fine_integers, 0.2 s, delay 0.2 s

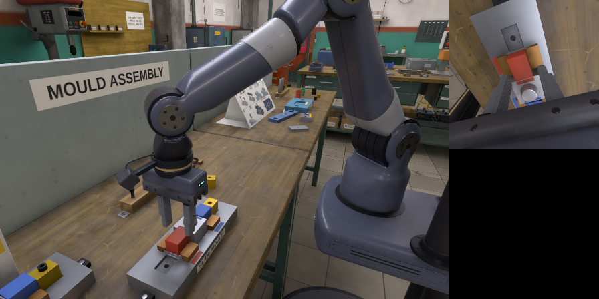R 404 366 85, 0 0 -100, 100 -2 0, 42. Base. Camera 147 692 423, 40 -82 -41, -90 -44 1
40373,36601,8531,22420,21975,-55,4224,0,0,0

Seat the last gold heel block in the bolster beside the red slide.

43033,27847,10839,26195,17317,-58,4224,3,17,2
